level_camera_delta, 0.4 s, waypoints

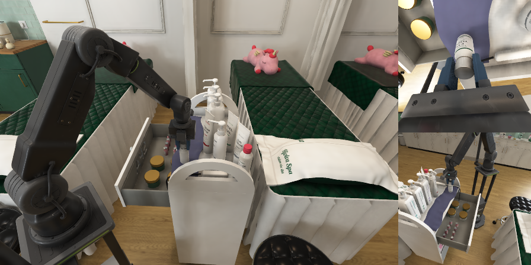R -62 513 598, -1 100 0, 100 1 -7, 29. Camera 1401, 0 60 80, 100 0 0

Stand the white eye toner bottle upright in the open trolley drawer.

R500483500500500500489
